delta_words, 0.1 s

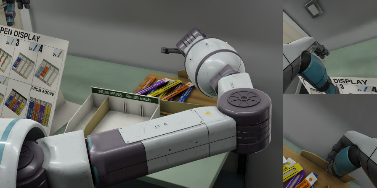R 173 796 1454, 11 96 25, 36 -27 89, 0, tips 21 49 153, 29 67 154, 5 66 154. L -421 531 1417, 0 100 0, -9 0 -100, 119, tips 22 14 152, 30 -130 154, 6 -130 154. Base. Camera 852, -3 52 86, 100 5 0

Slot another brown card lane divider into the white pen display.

R right 0 open 1t502516494i500491497m500495498 B500500500
